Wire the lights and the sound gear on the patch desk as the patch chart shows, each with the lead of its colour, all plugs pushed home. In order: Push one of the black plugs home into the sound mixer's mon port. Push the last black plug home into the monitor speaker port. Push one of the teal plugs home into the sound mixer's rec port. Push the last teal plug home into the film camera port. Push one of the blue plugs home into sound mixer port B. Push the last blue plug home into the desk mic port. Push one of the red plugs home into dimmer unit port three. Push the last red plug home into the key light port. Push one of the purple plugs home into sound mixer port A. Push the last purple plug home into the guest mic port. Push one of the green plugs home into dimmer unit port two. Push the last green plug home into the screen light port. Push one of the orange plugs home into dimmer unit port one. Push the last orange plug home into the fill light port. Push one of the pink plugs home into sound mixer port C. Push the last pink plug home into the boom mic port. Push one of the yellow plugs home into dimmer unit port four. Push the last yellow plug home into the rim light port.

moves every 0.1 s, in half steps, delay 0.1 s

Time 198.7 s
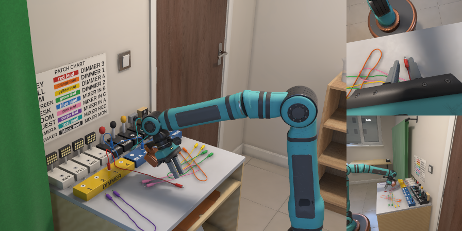C524 R508722599546585473449500414026

R506514499496500493500
hold
R502500499499500498500
hold
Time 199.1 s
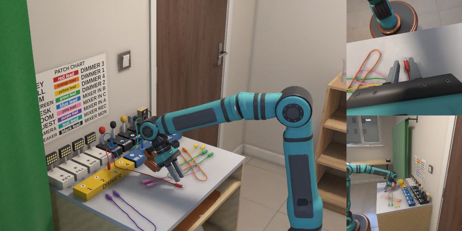C524 R509725599549582471450500414026

hold
hold
R497510502
R490524503
R490534503
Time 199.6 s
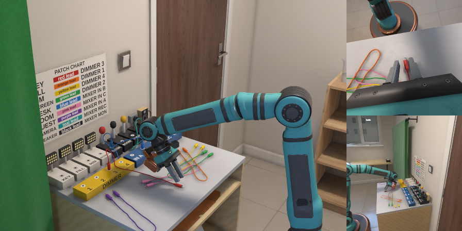C524 R508727599550582471450500414026

R494536501
R500528500
R502518499
hold
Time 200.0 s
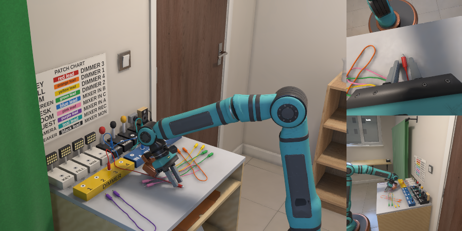C524 R507732599550582471450500414026

hold
hold
R503498501500500500474
hold
hold
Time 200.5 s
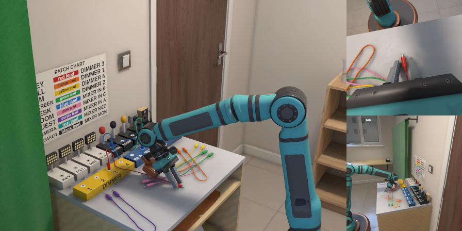C524 R507732599550582471450500414012

R502498499
hold
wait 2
R502474499505500509500
R497448499509500516500
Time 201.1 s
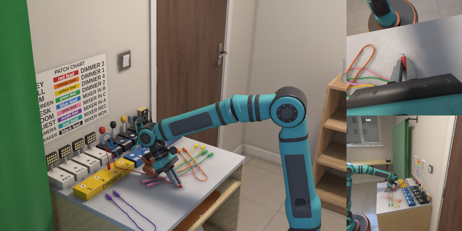C524 R507732599549582471450500414012

R479420500516498528500
R459410501521496536500
R427420501522492543500
R403438503523490544500
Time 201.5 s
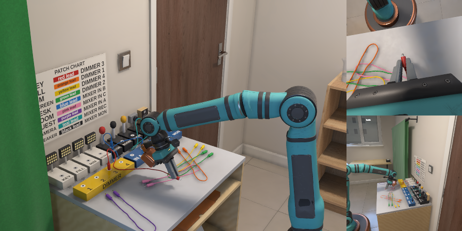C524 R502719599535592481451500413012

R381460504524490546500
R366474504523490547500
R358480504522488547500
R354484504522488547500
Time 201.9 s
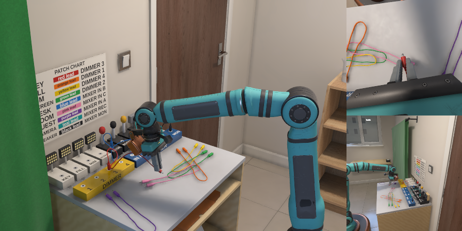C524 R481714600512599495457500410012

R353484504521486548500
R353484506520488548500
R352484506519486548500
R353484507518488549500
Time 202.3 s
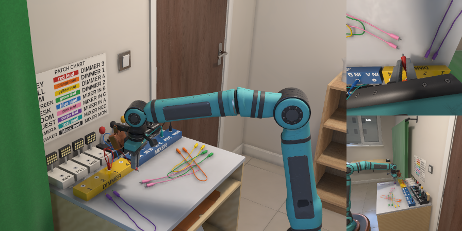C524 R458712601487599506463500407012

R353484504518486551500
R352486504517488551500
R353484504516488552500
R352484505515488550500
